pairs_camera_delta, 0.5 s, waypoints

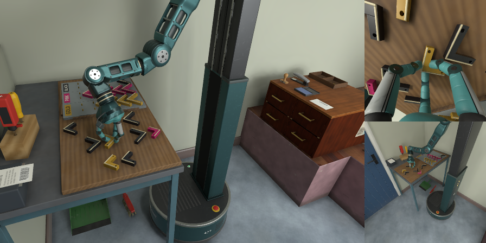R -270 63 949, -6 83 55, -80 -37 47, 16, tips 0 -15 153, 15 9 152, -14 8 152. Base. Camera 1487, 6 -83 -55

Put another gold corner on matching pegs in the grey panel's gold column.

position x=-3 y=-35 z=-11 rotation rx=+0.2 ry=-5.8 rz=-3.2 grip=-15 thumb thumb_x=+0 thumb_y=+14 thumb_z=-7 index index_x=-18 index_y=-11 index_z=-11 middle middle_x=+16 middle_y=-9 middle_z=-10 | base forward=+0 left=+0 turn_left=+0.0
